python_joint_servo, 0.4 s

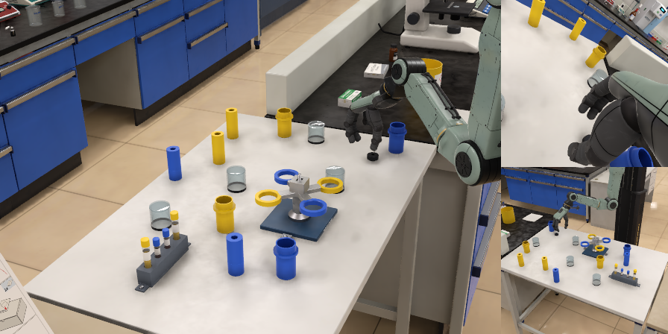R joints 23 -1 114 11 -78 -16, 535 -126 917, 0 1 -100, 100 -9 0, 53, tips 19 20 148, 31 92 150, 8 92 150, -13 49 79. Torso joints 741. Base. Camera -585 1250 1755, 68 -58 -46, -66 -75 -3
arm.servo_j([0.394, -0.019, 1.992, 0.196, -1.358, -0.284])
arm.gripper.move(0.053)
arm.move_thumb(0.019, 0.020, 0.148)
arm.move_index(0.031, 0.092, 0.150)
arm.move_middle(0.008, 0.092, 0.150)
arm.move_ring(-0.013, 0.049, 0.079)
torso.move(0.741)
base.move(0.000, 0.000, 0.000)

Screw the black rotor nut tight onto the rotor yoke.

arm.servo_j([0.484, 0.033, 1.843, 0.197, -1.258, -0.320])
arm.move_ring(-0.014, 0.048, 0.079)
